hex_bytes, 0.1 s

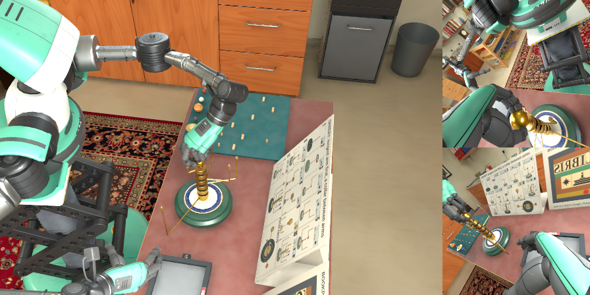R -233 946 519, -15 48 87, 96 27 1, 96, tips 15 -12 123, 21 106 124, 4 106 125, -13 107 122, -28 104 102. L -78 896 769, 2 100 0, 84 -1 54, 29, tips 16 -23 124, 24 -67 125, 7 -68 126, -10 -43 56, -22 -42 51. Base. Camera 1869, -2 74 67, 100 2 0

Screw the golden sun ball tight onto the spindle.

8008008008008008000008008008008008008008008008008008008008008008007F78038048077F5809DB6800800800800800800800800800800800800800800800800800800
